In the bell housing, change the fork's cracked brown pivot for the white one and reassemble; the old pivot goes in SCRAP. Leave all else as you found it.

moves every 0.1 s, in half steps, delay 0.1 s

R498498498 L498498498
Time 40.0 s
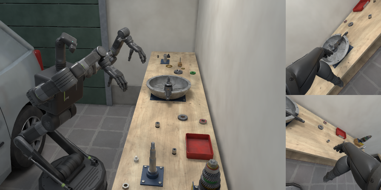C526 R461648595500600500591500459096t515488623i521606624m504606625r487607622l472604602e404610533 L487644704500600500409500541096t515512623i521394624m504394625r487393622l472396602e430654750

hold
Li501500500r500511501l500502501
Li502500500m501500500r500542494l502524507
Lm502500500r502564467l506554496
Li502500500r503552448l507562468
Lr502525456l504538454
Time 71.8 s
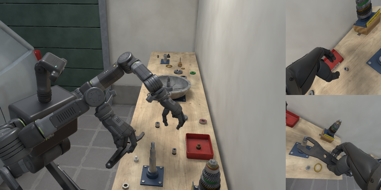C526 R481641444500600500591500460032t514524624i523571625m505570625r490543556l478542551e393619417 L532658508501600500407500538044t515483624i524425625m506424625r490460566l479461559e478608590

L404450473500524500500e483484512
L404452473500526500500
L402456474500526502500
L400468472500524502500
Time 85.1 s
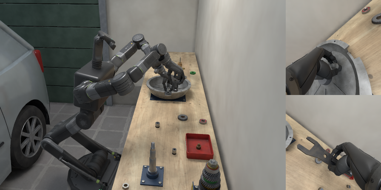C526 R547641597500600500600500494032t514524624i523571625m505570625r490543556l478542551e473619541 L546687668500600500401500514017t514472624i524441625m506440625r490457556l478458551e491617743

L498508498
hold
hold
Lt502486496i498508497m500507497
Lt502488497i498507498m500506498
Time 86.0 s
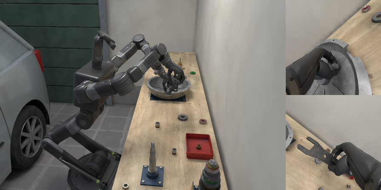C526 R547641597500600500600500494032t514524624i523571625m505570625r490543556l478542551e474619541 L546689668500600500401500514018t515473624i523441625m506440624r490457556l478458551e492618742

Lt500501500i500498500m500498500
L496494500t500502500i500497500m500497500
Lt500504500i500494500m500494500r500501501l500501501
L496492498500500496500i500493500m500494500r500503503l501502503
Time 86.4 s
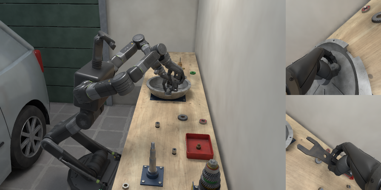C526 R547641597500600500600500494032t514524624i523571625m505570625r490543556l478542551e474619541 L546688669500600500401500514022t514475624i524439625m506438625r490457556l478458551e492618743

L494488499499500494500t501501500i500494500r500502506l500502505
L492486499499500492500t501498500m500497500l500501503
L492484499499500492500m500499501r500500503l500500502
L492486499499500492500r500500502l501500502
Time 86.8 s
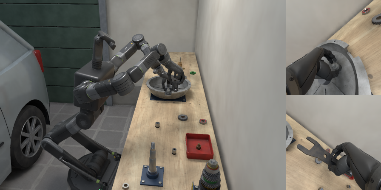C526 R547641597500600500600500494032t514524624i523571625m505570625r490543556l478542551e473619541 L545686669505600499401505514031t515477624i524431625m506431625r490460562l478461555e490618744

L494486499499500492500r500500502
Lr500500502
Lr500500502l500500502
Lr500500502
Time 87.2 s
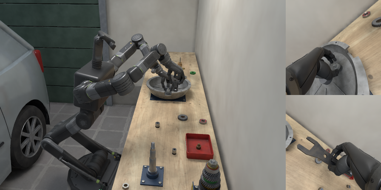C526 R547641597500600500600500494032t514524624i523571625m505570625r490543556l478542551e473619541 L545685668509600499401509514030t515476624i524431625m506431626r490460564l479461557e489618745

Lr500500502l500500502
Lt500498501i500501501m500503500
Lt500496501i500503501m501505500
Lt500495500i500504500m501505500
Lt500493500i500506500m500506500
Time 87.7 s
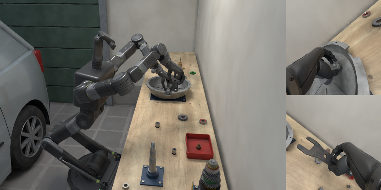C526 R547641597500600500600500494032t514524624i523571625m505570625r490543556l478542551e474619541 L545685668508600499401509514025t515473625i524433626m506435626r490460566l478461559e489618745

Lt500494500i500506500m500506500
Lt500495500i500505500m500506500
Lt500494500i500506500m500505500
Lt500496499i500503499m500502499
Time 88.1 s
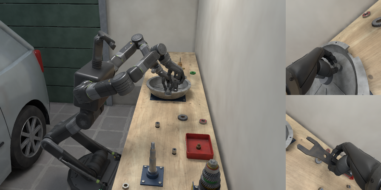C526 R547641597500600500600500494032t514524624i523571625m505570625r490543556l478542551e474619541 L545685668508600499401509514011t515466625i524440626m507441626r490460566l478461559e489618745

Lt501491497i499505499m499504498r500500498l501500499
Lt501486494i499506497m499507496r500500497l501500497
Lt501487495i499505498
L498504500t500488496i499505498m500509496r500500497l501500497
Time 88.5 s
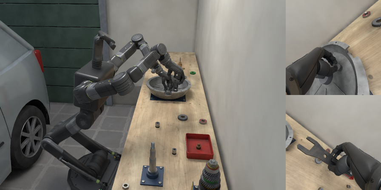C526 R547641597500600500600500494032t514524624i523571625m505570625r490543556l478542551e474619541 L545685668508600499401508514004t516462623i523444624m506442625r490460564l479461558e489618745

L496510500r500500497l501499498
L496518500t500487496l501499498
L498526500t500485494i499505498m499509496r500500497l500500498
L498530500t500483493i499506498m499510496l500500498
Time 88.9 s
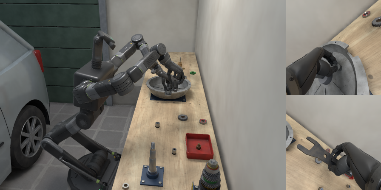C526 R547641597500600500600500494032t514524624i523571625m505570625r490543556l478542551e473619541 L545686668510600498402510514003t516462624i523445624m506443625r490460561l479460555e490618745

L498534502t501482493r500499497l500500498
L500532502l500499498
L502530502t502481493r500499498
L502532500
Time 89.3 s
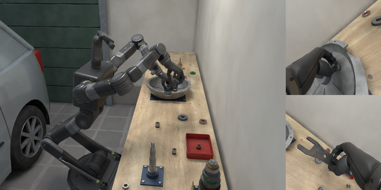C526 R546641597500600500600500494032t514524624i523571625m505570625r490543556l478542551e474619541 L545687668510599498402510514002t515462623i523447623m505443624r490459558l479460552e490619744

L498532498i499504498r500499499l500499499
L494532501
L495532505
L497532506r499499499
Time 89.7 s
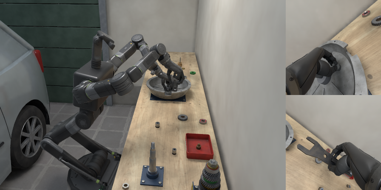C526 R547641597500600500600500494032t514524624i523571625m505570625r490543556l478542551e474619541 L544687668510599498402510514001t515461623i523448623m505442624r490458557l478458551e491619744

L501532508
L501532506
L500532502
hold
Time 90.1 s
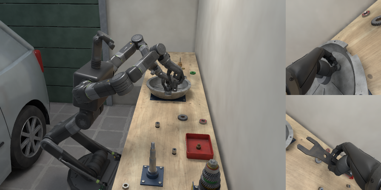C526 R546641596500600500600500494032t514524624i523571625m505570625r490543556l478542551e474619541 L544687668510599498402510514001t515461623i523447623m505442624r490458556l478458551e490619744

hold
hold
L500522502t502484494i499503499m501510496r500499499
L500512502t501488496i499501500m501508498
L498504500t501491497i499500500m501507498
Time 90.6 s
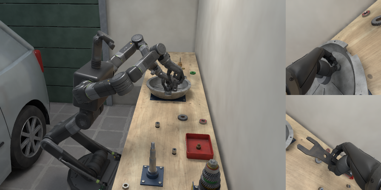C526 R547641597500600500600500494032t514524624i523571625m505570625r490543556l478542551e474619541 L544687668510600499402510514001t515461623i523447623m505442624r490458556l478458551e490619744

L498496498t500492497m500506498
L498492498t500493498i500499500m500505498
L498490498t500494498
Rt506545478 Lt500495499m500504499
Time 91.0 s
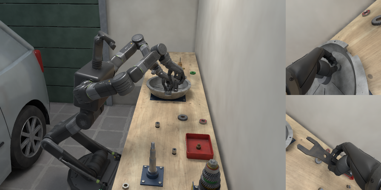C526 R548641597500600500600500494032t514524624i523571625m505570625r490543556l478542551e474619541 L545687668508600499401508514003t516462623i523446624m506442625r490457556l478458551e490618744

Lt500496499i500500501m500503499r500500501
Lt500497499r500501502l501501502
Lr500501503
Lt500498499i500500499m500502499
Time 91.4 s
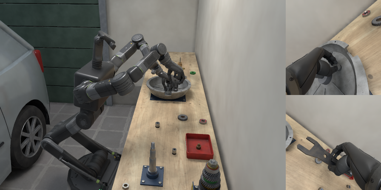C526 R547641597500600500600500494032t514524624i523571625m505570625r490543556l478542551e473619541 L545686668509600499401509514005t516463624i523444625m506442626r490457557l478459551e490618744

L496494498t500499500m500501500r500500499l500499499
L496492498t500501500i500499500m500499500l500500499
L496492498i500498501m500499500l500500499
L498492500t500503500i500497501m500498500r500499499l500500499
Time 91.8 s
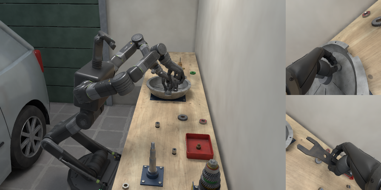C526 R547641597500600500600500494032t514524624i523571625m505570625r490543556l478542551e473619541 L545685668509600499401509514005t516463624i523444624m506441626r490458557l478459552e489617745

L498484500t500503500i500497500m500497500
L498472500t500508500i500492500m500493499r500501504l500501503
L498456498t500513500i500487500m500488499r500501504
L498438498t499517500i500483500m500485499l501502504e486486504
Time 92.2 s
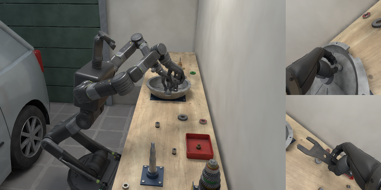C526 R547641597500600500600500494032t514524624i523571625m505570625r490543556l478542551e473619541 L545682669508600499401509514013t516467624i523440625m506438626r490458557l478459552e488616745

L498420498t499519500i500481500m500483500r500502504l501501504e482482502
R496496500 L498408502t500519500i500481500m500483500r500502504l501501504e478476501
R495502509 L504416516500498500500t500519500i500482500m500482500l500500504e478484505
R494508521 L514432535500494500500i500488500r500500502l500500502
